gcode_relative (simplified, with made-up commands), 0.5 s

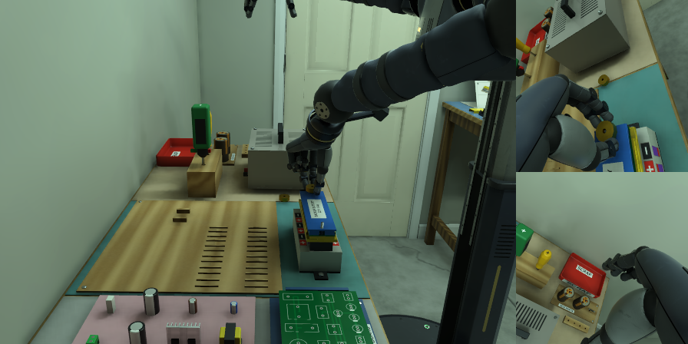R 484 -156 437, 0 0 -100, 100 0 0, 96, tips 15 -12 123, 21 106 124, 4 106 125, -13 107 122, -28 104 102. L 378 216 100, 0 0 -100, -34 94 0, 19, tips 16 -30 124, 24 -63 125, 6 -64 125, -10 -40 61, -21 -40 55. Base. Camera 443 1026 430, 6 -93 -35, -100 -6 1

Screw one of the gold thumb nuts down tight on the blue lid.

T2 G91 G1 X-0.5 Y-1.0 Z0.1 A0.1 B-0.1 C-45.1 S4.0
T2 M100 (thumb) -0.6 -4.6 -1.8
T2 M100 (index) -0.2 1.1 -0.7
T2 M100 (middle) 0.1 1.2 -1.0
T2 M100 (ring) 0.1 -0.9 -2.0
T2 M100 (little) -0.5 -1.9 -3.6
